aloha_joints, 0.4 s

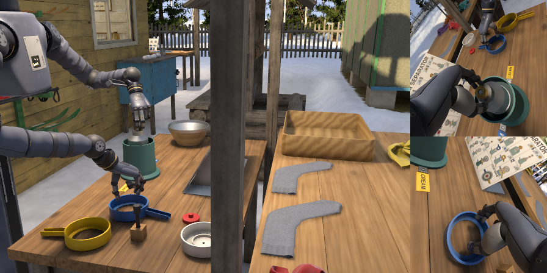R joints 20 51 -58 104 33 -37 20, 441 -192 72, 0 1 -100, 82 57 1, 53, tips 15 12 125, 24 81 125, 7 81 125, -10 40 66, -21 39 60. L joints 25 47 -40 116 67 -66 -23, 434 147 215, 0 0 -100, -39 92 1, 39, tips 15 -20 125, 24 -74 126, 6 -74 125, -10 -41 61, -21 -39 56. Torso joints 811. Base. Camera 669 -1315 614, 3 96 -29, 100 -3 -1
[0.443, 0.822, -0.692, 2.018, 1.161, -1.158, -0.397, 0.40, 0.015, -0.020, 0.125, 0.024, -0.074, 0.126, 0.006, -0.074, 0.125, -0.010, -0.041, 0.061, -0.021, -0.039, 0.056, 0.347, 0.896, -1.014, 1.818, 0.567, -0.651, 0.353, 0.56, 0.015, 0.012, 0.125, 0.024, 0.081, 0.125, 0.007, 0.081, 0.125, -0.010, 0.040, 0.066, -0.021, 0.039, 0.060, 0.811, 0.000, 0.000, 0.000]

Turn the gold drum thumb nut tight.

[0.241, 0.661, -0.619, 2.237, 0.391, -1.383, 0.541, 0.23, 0.015, -0.030, 0.125, 0.024, -0.067, 0.125, 0.006, -0.065, 0.125, -0.010, -0.040, 0.066, -0.021, -0.039, 0.059, 0.347, 0.896, -1.014, 1.818, 0.567, -0.651, 0.353, 0.56, 0.015, 0.012, 0.124, 0.024, 0.081, 0.125, 0.007, 0.081, 0.125, -0.010, 0.040, 0.066, -0.021, 0.039, 0.060, 0.811, 0.000, 0.000, 0.000]
